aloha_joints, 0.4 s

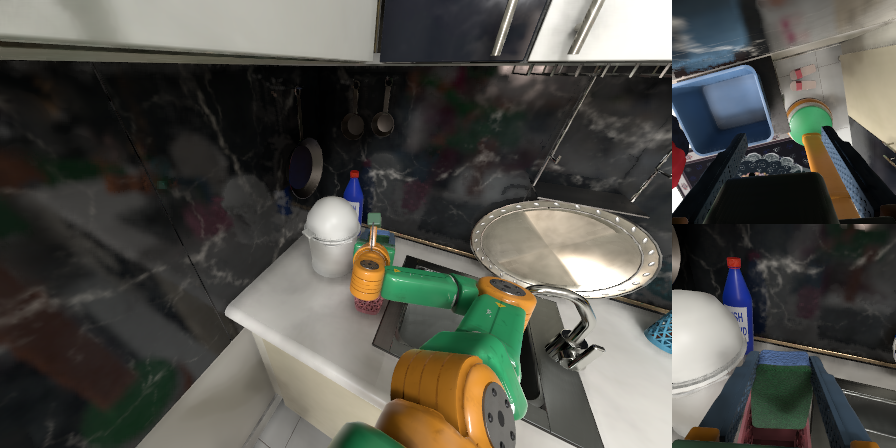R joints -44 66 37 137 -2 -101 -92, 297 -508 221, 33 -89 -31, -94 -35 -1, 52. L joints 133 24 -124 58 129 -100 26, 420 181 300, 0 0 -100, 0 -100 0, 80. Torso joints 888. Camera 110 -72 575, 49 -66 -57, -80 -60 0
[2.323, 0.417, -2.158, 1.014, 2.256, -1.752, 0.458, 1.00, -0.769, 1.155, 0.639, 2.389, -0.033, -1.761, -1.603, 0.65, 0.888]

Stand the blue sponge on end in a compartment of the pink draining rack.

[2.324, 0.417, -2.158, 1.015, 2.256, -1.752, 0.459, 1.00, -0.758, 1.163, 0.533, 2.339, -0.067, -1.725, -1.499, 0.64, 0.888]
